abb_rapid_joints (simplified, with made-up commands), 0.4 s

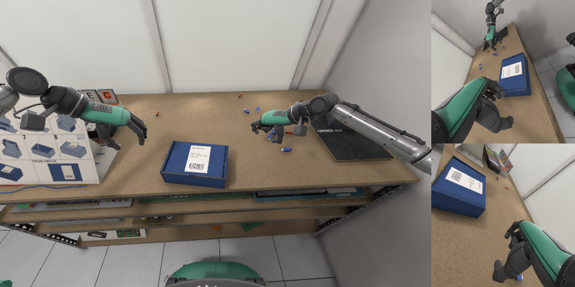R joints 56 56 -55 99 81 -54 -23, 537 -183 919, 9 1 -100, 58 81 6, 34, tips 15 12 114, 16 80 112, 6 43 74, -10 40 66, -21 39 60. L joints 38 71 -27 112 101 -74 -39, 434 255 998, 0 0 -100, -37 93 0, 50, tips 15 -14 124, 21 -79 125, 4 -80 126, -13 -80 121, -27 -82 109. Torso joints 279. Base. Head 0 42. Camera 122 0 1333, 68 0 -73, 0 -100 0
T_ROB_R: MoveAbsJ [56.0,55.8,-55.4,99.0,80.5,-54.4,-23.1], v10, fine, tool0;
T_ROB_R: g_MoveTo 34.4;
T_ROB_R: Set_thumb [15.4,12.2,113.9];
T_ROB_R: Set_index [15.5,79.8,112.3];
T_ROB_R: Set_middle [5.9,43.5,74.0];
T_ROB_R: Set_ring [-10.0,40.0,66.1];
T_ROB_R: Set_little [-21.1,39.2,59.7];
T_ROB_L: MoveAbsJ [38.3,70.9,-26.5,111.7,101.1,-74.0,-39.1], v10, fine, tool0;
T_ROB_L: g_MoveTo 50.1;
T_ROB_L: Set_thumb [14.8,-14.4,124.1];
T_ROB_L: Set_index [21.0,-79.3,125.4];
T_ROB_L: Set_middle [3.9,-79.7,125.5];
T_ROB_L: Set_ring [-12.8,-79.8,121.5];
T_ROB_L: Set_little [-27.3,-81.5,109.3];
Set_torso [279.1];
Set_base [0.0,0.0,0.0];
Set_head [0.1,42.0];

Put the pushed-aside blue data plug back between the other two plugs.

T_ROB_R: MoveAbsJ [60.2,44.3,-55.4,70.9,86.8,-56.4,-50.5], v300, fine, tool0;
T_ROB_R: g_MoveTo 23.1;
T_ROB_R: Set_thumb [16.2,19.8,106.3];
T_ROB_R: Set_index [16.4,72.0,107.5];
T_ROB_R: Set_middle [5.9,43.5,73.4];
T_ROB_R: Set_ring [-10.1,40.0,65.9];
T_ROB_R: Set_little [-21.2,39.2,59.9];
T_ROB_L: MoveAbsJ [38.3,70.9,-26.5,111.6,101.1,-74.0,-39.1], v10, fine, tool0;
T_ROB_L: g_MoveTo 50.5;
T_ROB_L: Set_thumb [14.9,-14.5,124.1];
T_ROB_L: Set_index [21.4,-79.2,125.7];
T_ROB_L: Set_middle [3.9,-79.8,125.6];
T_ROB_L: Set_ring [-12.8,-80.3,121.4];
T_ROB_L: Set_little [-27.3,-81.7,109.3];
Set_base [-0.1,0.2,0.0];
